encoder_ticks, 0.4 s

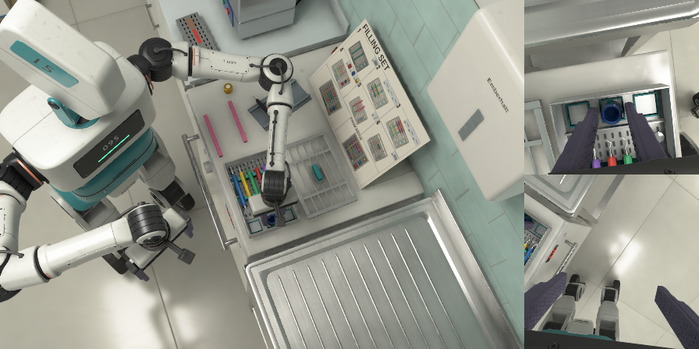R joints 128 24 -99 87 -56 98 -117, 430 -92 345, 0 0 -100, 0 -100 0, 128. L joints 80 45 -90 96 80 -79 24, 500 215 33, 7 -4 -100, -46 -89 0, 40. Torso joints 396. Base. Camera 746 -164 1576, -22 28 -93, 73 68 3
3505,2317,918,3037,1415,3168,717,128,2956,2557,1020,3136,2960,1149,2324,40,396,0,0,2048

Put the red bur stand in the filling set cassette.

3506,2316,919,3037,1415,3168,718,128,2994,2599,1030,3181,2990,1115,2330,40,396,0,0,2048
